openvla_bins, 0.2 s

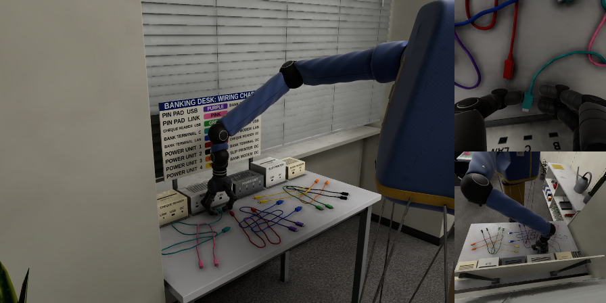R -34 267 1583, -1 94 33, -89 14 -43, 26, tips 0 -25 158, 15 23 160, -15 24 160. Camera 721, -2 -96 -29

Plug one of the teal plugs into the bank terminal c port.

128 127 130 129 141 133 44 128 128 128 128 128 128 128 128 128
